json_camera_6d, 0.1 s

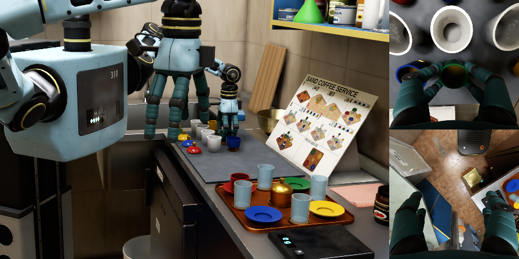R -25 -11 757, -3 96 27, 37 -23 90, 112, tips 19 -66 131, 19 66 131, -19 66 131, -19 -66 131. L 118 14 1752, -3 96 27, -21 -27 94, 35, tips 19 25 131, 19 -26 131, -19 -26 131, -19 25 131. Base. Camera 526, 3 -96 -27
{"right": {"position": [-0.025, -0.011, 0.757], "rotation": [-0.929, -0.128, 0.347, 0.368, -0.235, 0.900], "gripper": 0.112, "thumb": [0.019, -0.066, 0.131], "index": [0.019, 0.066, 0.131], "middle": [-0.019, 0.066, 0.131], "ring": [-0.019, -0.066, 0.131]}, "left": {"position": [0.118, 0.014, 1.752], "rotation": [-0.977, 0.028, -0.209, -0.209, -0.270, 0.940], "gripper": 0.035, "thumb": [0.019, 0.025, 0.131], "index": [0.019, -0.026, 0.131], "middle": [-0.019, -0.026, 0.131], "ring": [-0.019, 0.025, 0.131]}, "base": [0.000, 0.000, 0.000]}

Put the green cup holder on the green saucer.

{"right": {"position": [-0.025, -0.011, 0.757], "rotation": [-0.929, -0.128, 0.347, 0.368, -0.235, 0.899], "gripper": 0.112, "thumb": [0.019, -0.066, 0.131], "index": [0.019, 0.066, 0.131], "middle": [-0.019, 0.066, 0.131], "ring": [-0.019, -0.066, 0.131]}, "left": {"position": [0.118, -0.002, 1.748], "rotation": [-0.977, 0.029, -0.209, -0.209, -0.269, 0.940], "gripper": 0.020, "thumb": [0.019, 0.019, 0.129], "index": [0.019, -0.016, 0.129], "middle": [-0.019, -0.016, 0.129], "ring": [-0.019, 0.016, 0.128]}, "base": [0.000, 0.000, 0.000]}
